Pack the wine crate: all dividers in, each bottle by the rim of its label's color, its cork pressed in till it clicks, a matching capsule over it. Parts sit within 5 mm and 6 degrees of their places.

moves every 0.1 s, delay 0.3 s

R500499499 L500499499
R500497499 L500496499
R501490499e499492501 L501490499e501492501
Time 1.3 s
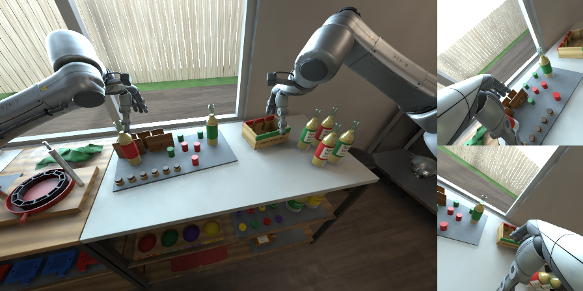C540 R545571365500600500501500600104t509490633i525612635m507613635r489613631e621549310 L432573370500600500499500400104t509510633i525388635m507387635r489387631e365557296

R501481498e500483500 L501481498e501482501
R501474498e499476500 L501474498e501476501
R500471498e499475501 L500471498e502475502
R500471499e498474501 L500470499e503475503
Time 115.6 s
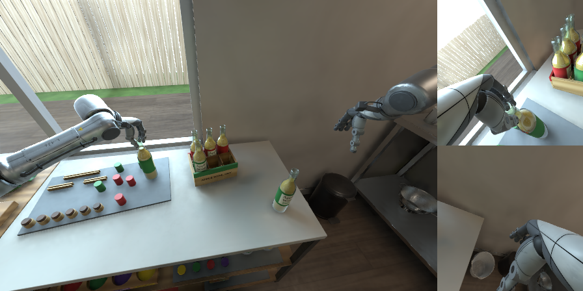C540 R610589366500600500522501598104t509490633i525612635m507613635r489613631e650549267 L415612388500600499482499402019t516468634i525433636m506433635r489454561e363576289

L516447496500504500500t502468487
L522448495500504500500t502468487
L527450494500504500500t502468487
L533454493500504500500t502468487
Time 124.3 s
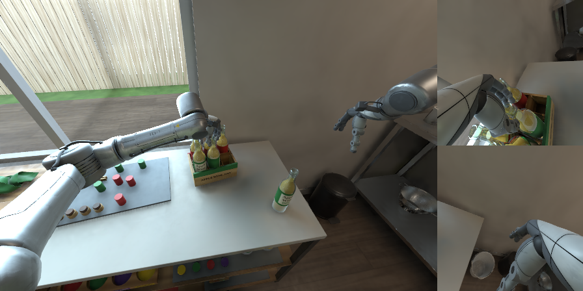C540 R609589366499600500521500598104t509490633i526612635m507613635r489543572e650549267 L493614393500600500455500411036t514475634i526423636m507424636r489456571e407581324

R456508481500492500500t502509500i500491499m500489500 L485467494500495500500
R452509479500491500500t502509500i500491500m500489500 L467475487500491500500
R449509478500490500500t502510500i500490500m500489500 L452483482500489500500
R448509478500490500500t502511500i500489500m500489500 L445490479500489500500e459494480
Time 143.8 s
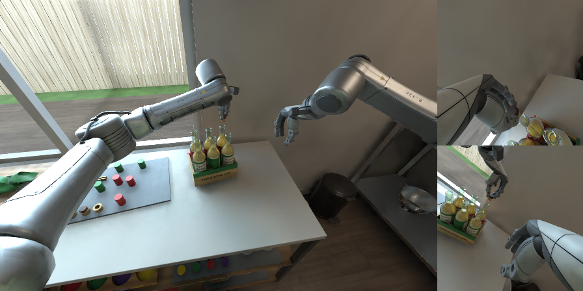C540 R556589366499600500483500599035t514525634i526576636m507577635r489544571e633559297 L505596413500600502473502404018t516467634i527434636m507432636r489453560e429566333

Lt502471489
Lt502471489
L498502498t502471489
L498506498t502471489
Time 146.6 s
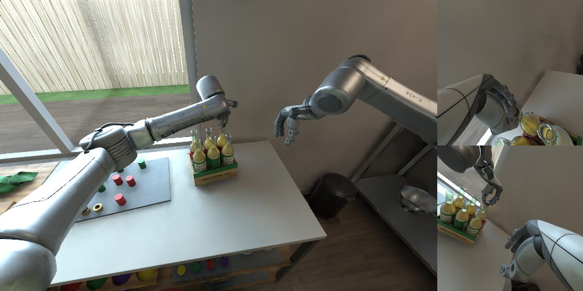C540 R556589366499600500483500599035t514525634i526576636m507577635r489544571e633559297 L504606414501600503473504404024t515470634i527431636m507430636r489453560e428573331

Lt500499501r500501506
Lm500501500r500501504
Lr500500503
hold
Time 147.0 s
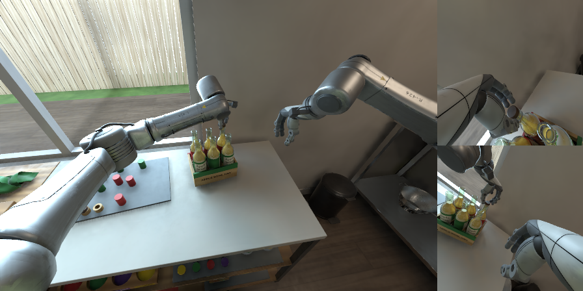C540 R556589366499600500483500599035t514525634i526576636m507577635r489544571e633559297 L504606414501600503473504404034t514475634i526425635m507425636r489456567e428573331

Lr500500501
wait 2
L499490499
L498481499
L498481497e500486503
L498489494e498492501
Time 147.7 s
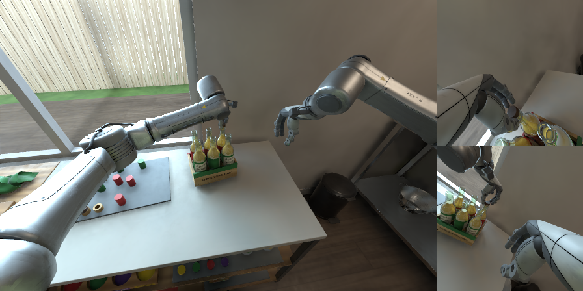C540 R556589366499600500483500599035t514525634i526576636m507577635r489544571e633559297 L504606414501600504473504404032t515473634i526426636m507426635r489457571e428573331

L495497488
L494501483
L495507487
L498512494
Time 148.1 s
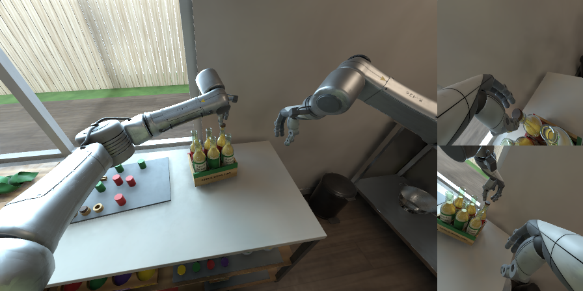C540 R556589366499600500483500599035t514525634i526576636m507577635r489544571e633559297 L504601413501600504473504404032t515473634i526426636m507426635r489457571e427569332

L499516498
L499517499
L498516498
L498513499
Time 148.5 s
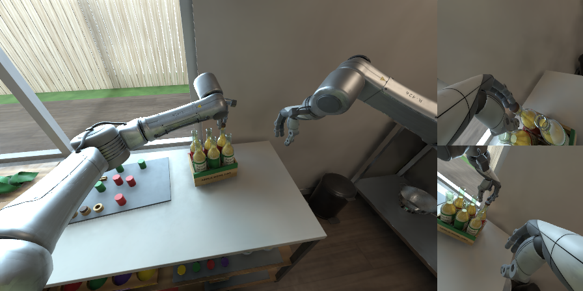C540 R556589366499600500483500599035t514525634i526576636m507577635r489544571e633559297 L503603409501600504473504404032t515473634i526426636m507426635r489457571e424572331

L498503500m500499501
L498492500
L499487502
L501485504
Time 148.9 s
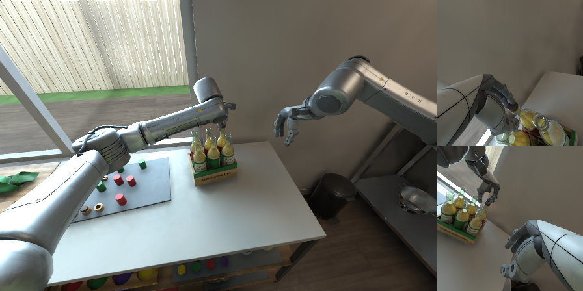C540 R556589366499600500483500599035t514525634i526576636m507577635r489544571e633560298 L503604410502600506473506404031t515473634i525426635m507426635r489457571e424574332

L502492508
L503499511
L502507509
L500512504
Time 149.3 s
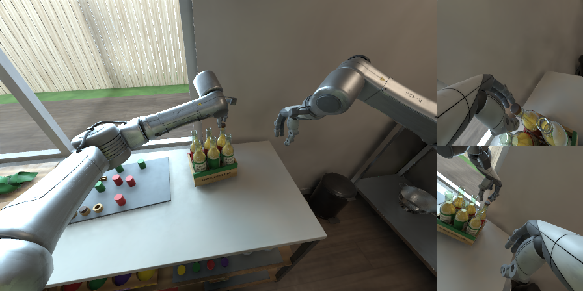C540 R556589366499600500483500599035t514525634i526576636m507577635r489544571e633559296 L503601410501600504473504404032t515473634i525426636m507426636r489457571e425571331

L499515500
L499513498
L499507498
L499502498
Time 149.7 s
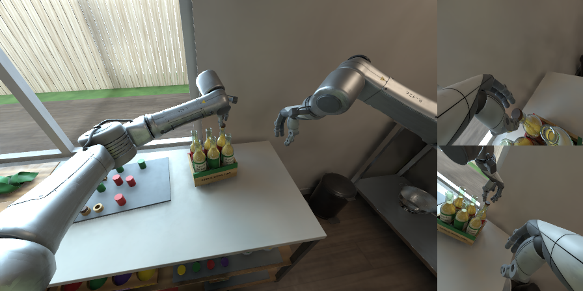C540 R556589366499600500483500599035t514525634i526576636m507577635r489544571e633559297 L504602414501600503473503404032t515473634i525426636m507426636r489457571e429571332

hold
hold
Lt500497500i500503500m500502500
Lt501494500i500506500m500505500
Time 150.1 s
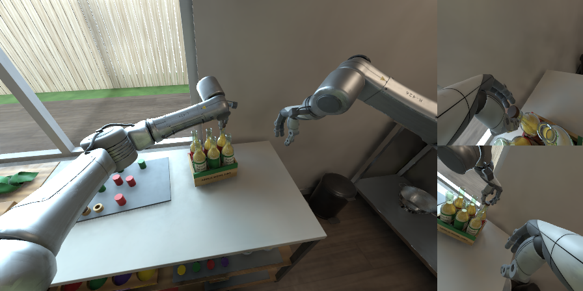C540 R556589366499600500483500599035t514525634i526576636m507577635r489544571e633559297 L504607414501600503473504404032t515473634i525426636m507426636r489457571e429573331

Lt501494500i500506500m500506500
Lt500499500i500506500m500506500
Li500501500m500506500
Lt501492498i500504499m500503499
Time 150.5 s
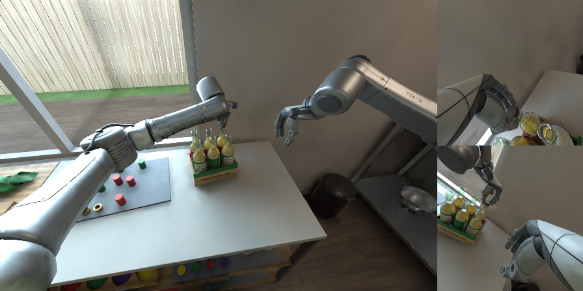C540 R556589366499600500483500599035t514525634i526576636m507577635r489544571e633559297 L504607414501600504473504404027t515471635i525428636m507428636r489457571e429573331

Lt502479494i499509497m500507496r500500498
Lt504469489i498514495m499511494r500500497
Lt503471489m499512494r500500497
Lt503471489i497514495m499513494r500500497
Lt503471490i497515495r500500497
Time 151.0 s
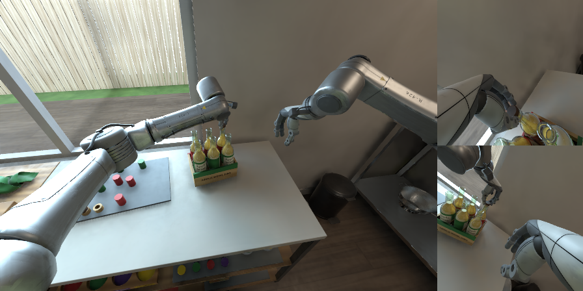C540 R556589366499600500483500599035t514525634i526576636m507577635r489544571e633559297 L504607414501600503473504404020t515469634i526432636m507432635r489457570e429573331

L499497499t503471489r500500497
L499496499t503470489r500499497
Lt503470488i498516494m500514494r500499497
Lt503469488r500499497
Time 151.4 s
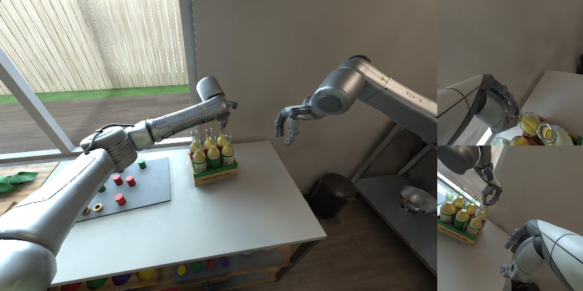C540 R556589366499600500483500599035t514525634i526576636m507577635r489544571e633559297 L504607414501600503473504404019t516468634i526432636m506432635r489457566e429574331

Lt503469488r500499497
Lt503469487
Lt502476492i497512496m499511495
L499498498t501492498i499504499m500504499r500500501
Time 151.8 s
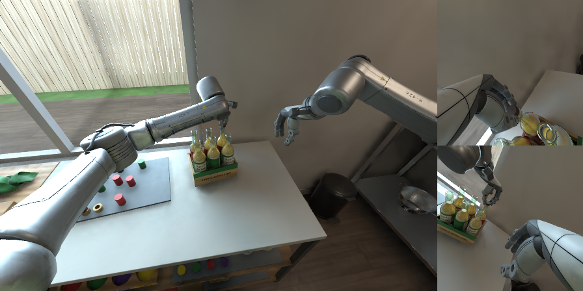C540 R556589366499600500483500599035t514525634i526576636m507577635r489544571e633559296 L504607414501600503473503404019t516468634i526432636m507432635r489456563e429573331

L499499498t500501500i500499500m500499500
hold
Lt500500499i500499500
Lt500500499i500499500m500499500
Lt500502500i500497500m500497500
Lt499505500i500494500m500493500r500501503
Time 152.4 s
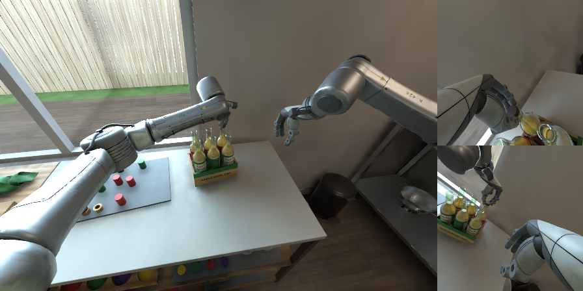C540 R556589366499600500483500599035t514525634i526576636m507577635r489544571e633559297 L504607414501600504473504404024t515470634i527431636m507430636r489455562e429573331

Lt499505500r500501506
Lt500503500i499497500m499497500r500501506
Lr500501506
L498494499t500501500i499497500m500498500e501493502
L498485499t499503500i500495500m500496500
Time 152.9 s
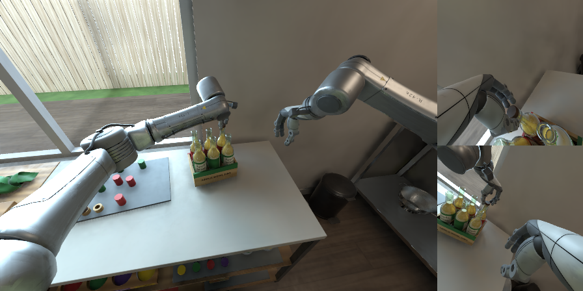C540 R556589366499600500483500599035t514525634i526576636m507577635r489544571e633559297 L504607414501600504473504404034t514474634i527425636m507424636r489456565e429573331

L496472497500498500500r500500501
L493460495500495500500
L483459490500492500500
L468468483500491500500
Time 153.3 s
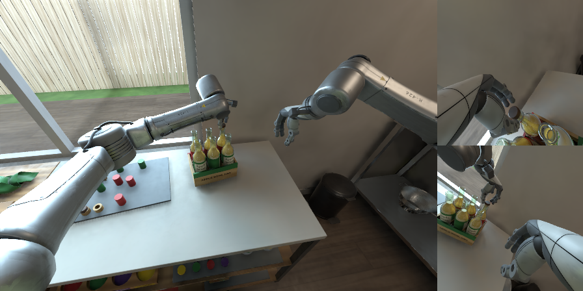C540 R556589366499600500483500599035t514525634i526576636m507577635r489544571e633559297 L504604414501600504473504404038t514476634i526422636m507422636r489457571e428571332

L456487477500491500500
L451504476499491500500
L451515475499492500500e458512485
L452520475499493500500
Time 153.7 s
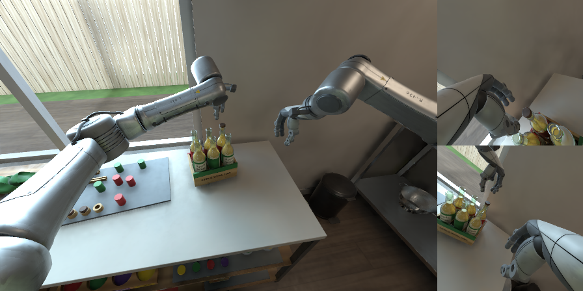C540 R556589366499600500483500599035t514525634i526576636m507577635r489544571e633559297 L498590410501600504482504402042t514478634i526420636m507420636r489457571e422565332

L452521475499494501500
L452521475499494501500
L452521475499493500500
L451522474499493500500
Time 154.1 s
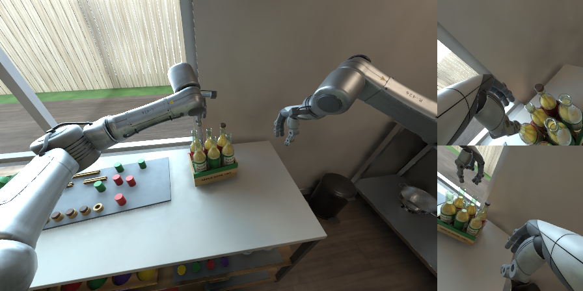C540 R556589366499600500483500599035t514525634i526576636m507577635r489544571e634559297 L479594401501600505494505400042t514478634i526420636m507420636r489457571e404570325

L451522474499493500500
L451522475499494501500e463507468
L452521475499494501500
L452521475499493500500
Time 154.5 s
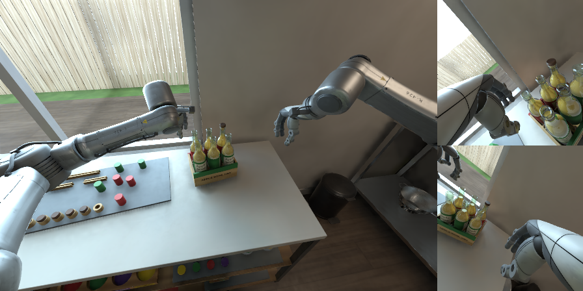C540 R556589366499600500483500599035t514525634i526576636m507577635r489544571e634559297 L460602391500600505503505400042t514478634i526420636m507420636r489457571e388577315

L453521475499493500500
L452521475499493500500
L453520475499493500500
L453520475499493500500e473495461
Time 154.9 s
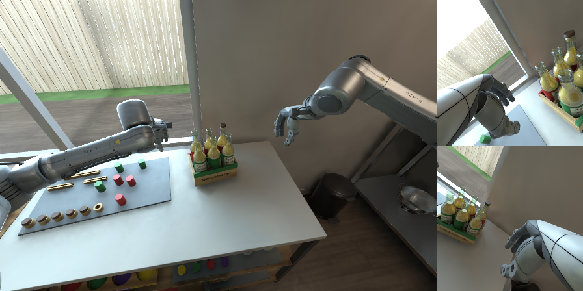C540 R556589366499600500483500599035t514525634i526576636m507577635r489544571e634559297 L440611381500600504512504401042t514478634i526420636m507420636r489457571e373580300

L454520475500494501500e475492461
L454520475500494501500e478491461
L454520475500493500500e480490460
L453520475500493500500
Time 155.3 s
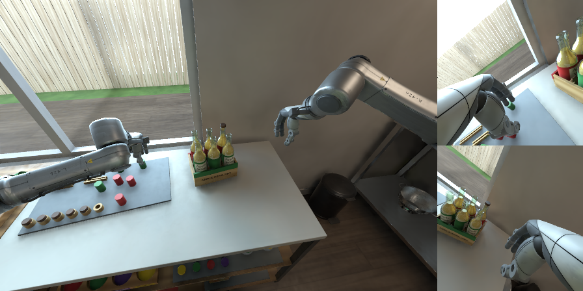C540 R556589366499600500483500599035t514525634i526576636m507577635r489544571e634559297 L421620371500600503522503402042t514478634i526420636m507420636r489457571e360579283

L453520475500493500500
L453519476500493500500
L454520475500494500500
L454520475500494501500
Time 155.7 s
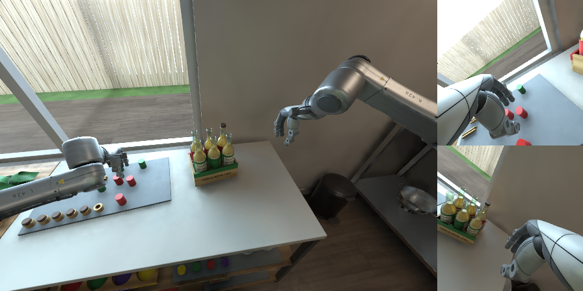C540 R556589366499600500483500599035t514525634i526576636m507577635r489544571e634559297 L401629361499600504531504405042t514478634i526420636m507420636r489457571e351575266

L453520475500493501500
L454519475500493500500e495480478
L456521476500493500500e496484479
L460524478500494500500
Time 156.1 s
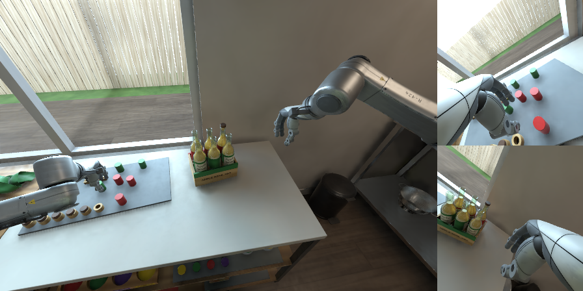C540 R556589366499600500483500599035t514525634i526576636m507577635r489544571e634559297 L382637352499600504539504408042t514478634i526420636m507420636r489457571e347568251

L470525483500495500500
L483522490
L494516496
L499507499500500501500
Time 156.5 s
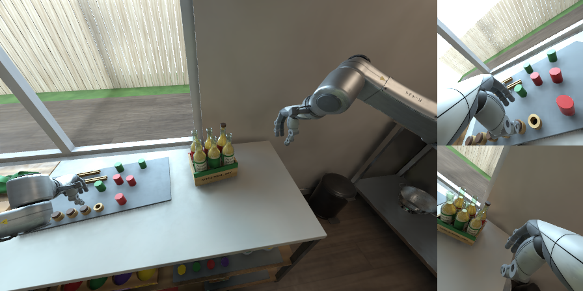C540 R556589366499600500483500599035t514525634i526576636m507577635r489544571e634559298 L366644343499600503547504412042t514478634i526420636m507420636r489457571e345561242

L501501499
hold
hold
L501498499
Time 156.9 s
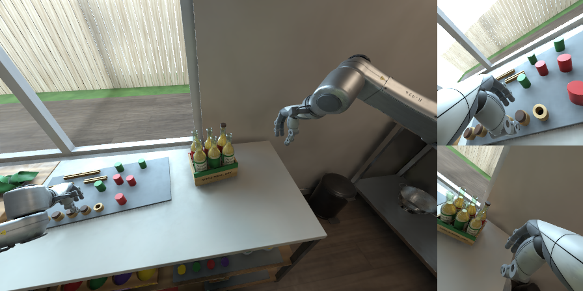C540 R556589366500600500483500599035t514525634i526576636m507577635r489544571e634559298 L359653340499600503550503413042t514478634i526420636m507420636r489457571e345565240

hold
L502498500
L502498500
hold
hold
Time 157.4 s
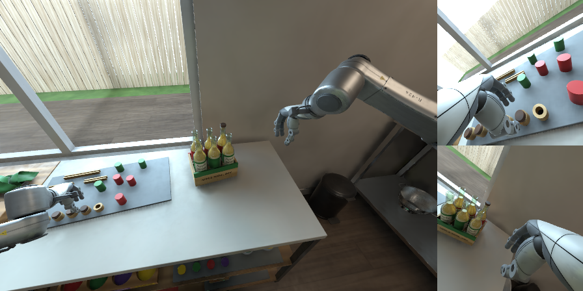C540 R556589366500600500483500599035t514525634i526576636m507577635r489544571e634559298 L359653340498600503550504413042t514478634i526420636m507420636r489457571e345565240

L501507499t501496500i500505500m500504500
L501515499t501494500i500506499m500506499
L501519499i500507499
L501517499t501496500i500506500m500505500
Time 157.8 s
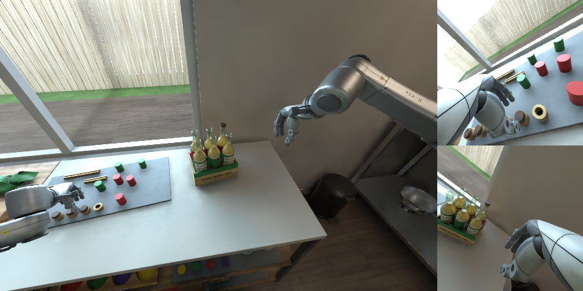C540 R556589366500600500483500599035t514525634i526576636m507577635r489544571e634559298 L359653340498600503549504413042t514478634i526420636m507420636r489457571e345565240

L501511498t501497500m500504500
Lt501497500i500504500m500504500
Lt501497500i500505500m500505500
Lt501496500i500505500m500504500
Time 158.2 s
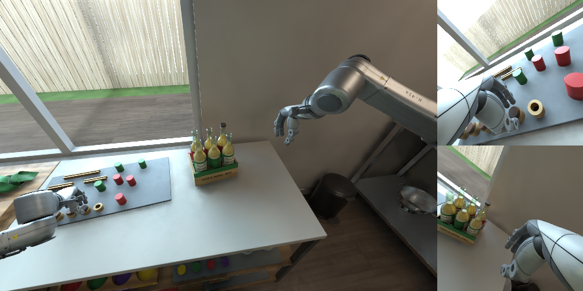C540 R556589366500600500483500599035t514525634i526576636m507577635r489544571e634559298 L360661340498600503549503413028t515472634i526428635m507427635r489457571e346572240

Lt500501500i499500500m500505500
Lt501490497i499505498m500504498r500500499
Lt502478493i498511496m500509495r500500497
Lt503469488i498515494m499514493
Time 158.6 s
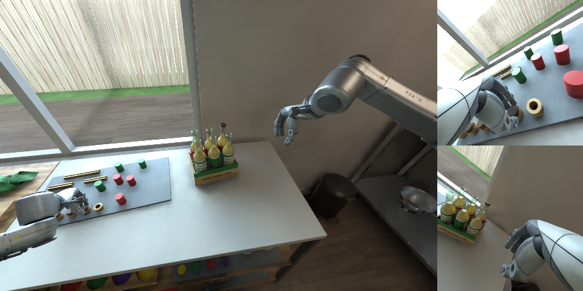C540 R556589366500600500483500599035t514525634i526576636m507577635r489544571e634559298 L360661340498600503549504413023t515470634i526432636m507431636r489457571e346573240

Lt503471490r500500497
Lt503471489i497515494r500500497
L500497499t503471489i497515495r500500497
L500489499t503471489r500500497
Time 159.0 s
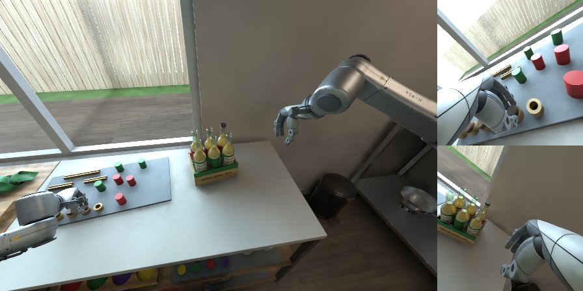C540 R556589366500600500483500599035t514525634i526576636m507577635r489544571e634559298 L360661340498600503549504413019t516468633i526433635m506432635r489457568e346573240

L501479500t502471489r500499497
L504467500500503500500t502472489r500499497
L509460501500506500500t502472489r500499497
L521457504500509500500t502472489r500499498e498464509
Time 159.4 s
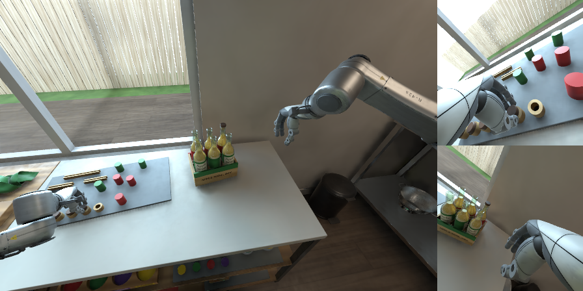C540 R556589366500600500483500599035t514525634i526576636m507577635r489544571e634559298 L360659340498600503549504413019t516468634i525432635m506432635r489457565e346572240

L533460508500510500500t502472489
L544467511500510500500t502472489r500498499
L550476512499510500500t502472489
L553480513499510500500t502472489
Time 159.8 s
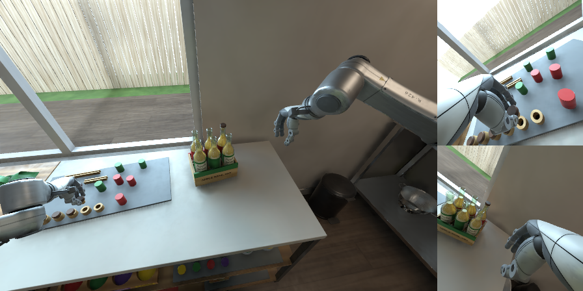C540 R556589366500600500483500599035t514525634i526576636m507577635r489544571e634559298 L364646341498600504543504410019t516467633i525432635m506432635r489455561e345559241

L553480513500510500500t501472489
L553480513500509499500t501472489
L553480513500509499500t501472489
L553480513500510499500t501472489
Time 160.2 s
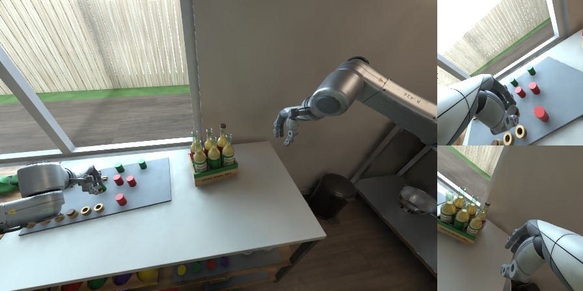C540 R556590366500600500483500599035t514525634i526576636m507577635r489544571e634560297 L383635346498600503530503405019t516467633i525432635m506432635r489453560e345560247

L553480513500510500500t501472489
L553480513500510500500t501472490e516519542
L553480513500510500500t501472490e518515544
L552480513500509499500t501472489e521514544
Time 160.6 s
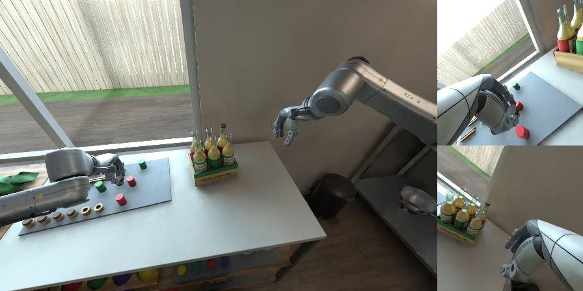C540 R556590366500600500483500599035t514525634i526576636m507577635r489544571e634560297 L407627353500600503515503401019t516467633i525432635m506432635r489453560e348569259

L553480512500509499500t501472489e525513545
L553480512500510499500t500472489e529511546
L553480513500510500500t500472490e529507545
L552480514501510500500t500472490e533504545
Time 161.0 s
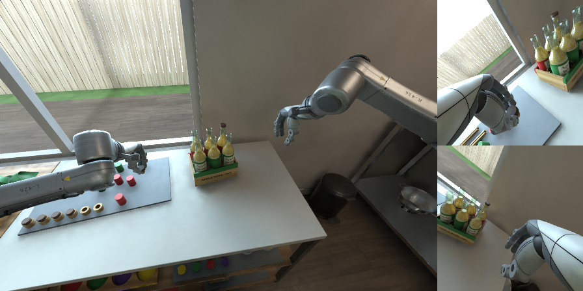C540 R556589366500600500483500599035t514525634i526576636m507577635r489544571e634559297 L429618359500600503502503400019t516468634i525432635m506432635r489453560e355575276

L552480514501509500500t500472490e535502543
L552480515500509499500t500472489e537500541
L551480517500510499500t500472489e538496539
L550481518500510499500t500472489
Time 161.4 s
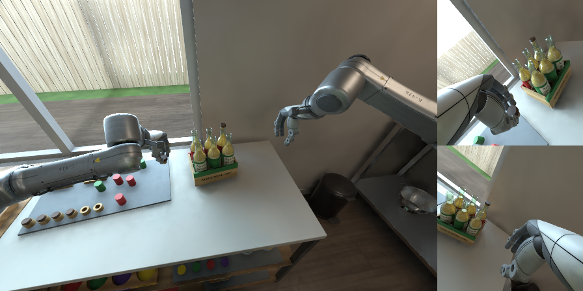C540 R556589366500600500483500599035t514525634i526576636m507577635r489544571e634559297 L450610364500600504488504401019t516468634i525432635m506432635r489453560e367578294

L549480520501510500500t500472490
L548480523501509500500t500472490
L547480524501509499500t499472490
L546480526501509499500t499472489
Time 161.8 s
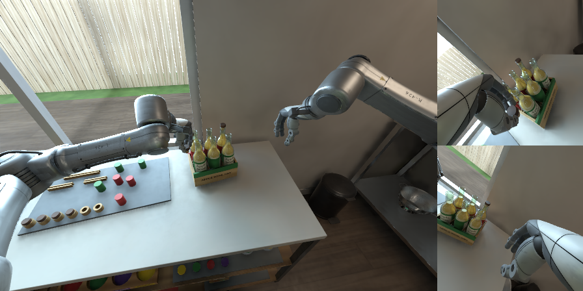C540 R556589366500600500483500599035t514525634i526576636m507577635r489544571e634559297 L469604371501600503476503403019t516468634i525432635m506432635r489453560e382577311

L544481527501510499500t499472489
L543481530501510499500t499472489
L542484531501509499500t499472489
L537497528501508499500t499472489
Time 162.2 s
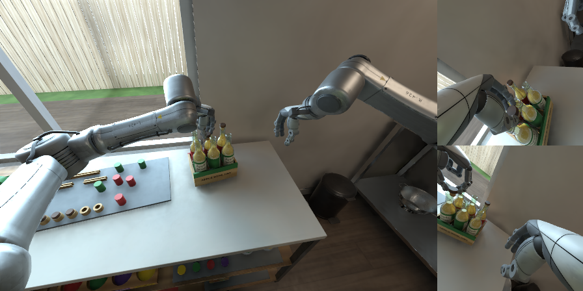C540 R556589366500600500483500599035t514525634i526576636m507577635r489544571e633559297 L491595382501600503461503408019t516468634i525432635m506432635r489453560e400572323

L530513523501507499500t499472489
L516522514t499472490
L504522506t499472490e506512499
L497514501t498472489e499509498
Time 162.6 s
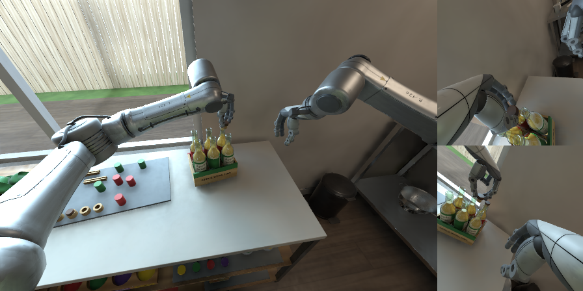C540 R556589366499600500483500599035t514525634i526576636m507577635r489544571e633559297 L508592394501600502450502414019t516468634i525432635m506432635r489453560e417566331

Lt498472489m500513495e499503499
L498500499501500499500t498472489
Lt498472489
Lt498472489
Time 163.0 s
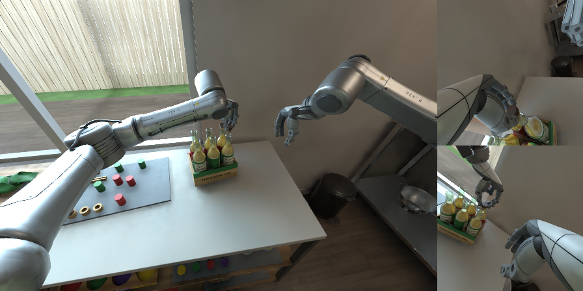C540 R556589366499600500483500599035t514525634i526576636m507577635r489544571e633559297 L511599397502600502448503415019t516468634i525432635m506432635r489453560e422570331

Lt498472489
Lt498472489
L498499498t498472489
L497500498t498472489
L497500498t497472489
